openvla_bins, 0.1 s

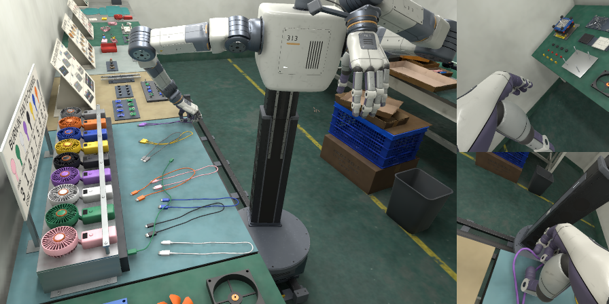R -188 -144 1683, -8 79 61, 99 0 14, 12, tips 17 28 107, 17 66 108, 7 44 73, -10 41 63, -22 39 57. L 262 -114 747, -5 84 54, -4 -54 84, 96, tips 15 12 123, 21 -106 124, 4 -106 125, -13 -107 122, -28 -104 102. Base. Camera 791, 5 -84 -54

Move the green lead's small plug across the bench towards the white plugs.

128 128 128 128 128 128 32 128 128 128 128 128 128 128 128 128 128 128 129 128 128 129 128 128 128 128 128 128 255 128 128 128 128 128 128 128 128 128 128 128 128 128 128 128 128 128 128
